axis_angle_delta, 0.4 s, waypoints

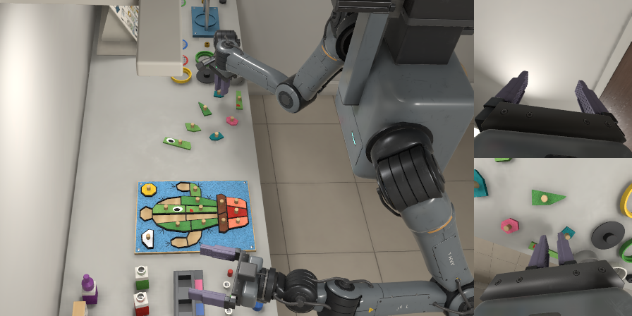R 310 -618 63, 0 1 -100, 58 -81 -1, 21. L 428 296 399, 97 -26 -3, 26 97 0, 94. Base. Camera 486 907 1470, -11 -65 -75, -99 8 8

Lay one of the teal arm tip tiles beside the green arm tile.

right position: 0.1 -3.7 -2.2; rotation: -0.08 0.01 -1.00 5.2
left position: 0.0 0.0 0.0
